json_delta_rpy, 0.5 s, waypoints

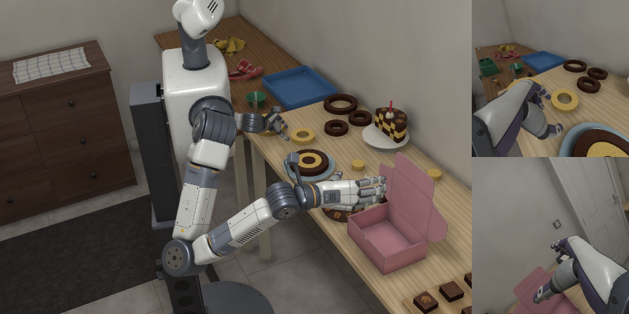R 413 -391 413, 70 66 -28, 71 -67 20, 96, tips 15 -12 123, 21 106 124, 4 106 125, -13 107 122, -28 104 102. L 368 345 88, 61 2 -79, -14 -98 -14, 40, tips 16 -9 124, 15 -84 125, 7 -43 74, -10 -40 66, -21 -39 59. Base. Camera 37 -1410 1271, 6 81 -59, 99 -13 -9

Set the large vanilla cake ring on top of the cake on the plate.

{"right": {"position": {"x": 0.1, "y": 0.2, "z": -0.2}}, "left": {"position": {"x": -53.0, "y": 120.2, "z": -30.5}, "rotation": {"roll": 8.2, "pitch": 3.7, "yaw": 14.8}, "thumb": {"thumb_x": -0.1, "thumb_y": -0.1, "thumb_z": 0.0}, "index": {"index_x": 0.0, "index_y": -0.2, "index_z": 0.0}, "middle": {"middle_x": 0.0, "middle_y": 0.0, "middle_z": -0.4}, "ring": {"ring_x": 0.0, "ring_y": 0.0, "ring_z": 0.1}, "little": {"little_x": 0.2, "little_y": 0.1, "little_z": 0.0}}, "base": {"forward": 0.0, "left": 0.1, "turn_left": 0.0}}
